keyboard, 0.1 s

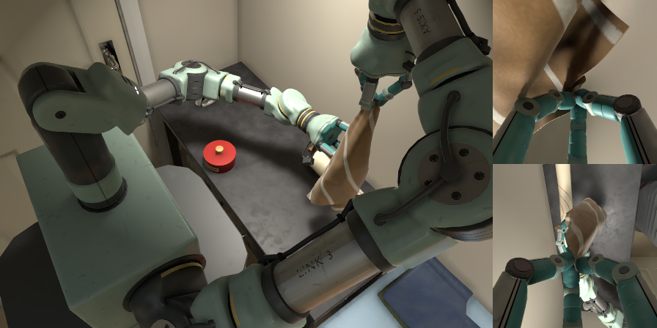R 229 436 472, 16 99 7, -99 16 2, 0, tips 0 -9 144, 3 7 143, -6 -1 141. L 272 648 512, 63 -9 -77, 44 86 26, 0, tips 0 7 144, 3 -5 143, -8 1 143. Base. Camera 1732, 1 80 60, 100 -2 0

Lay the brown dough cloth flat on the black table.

R> d1 s1 q2 l1 z7 L> a2 r1 w3 i1 z11
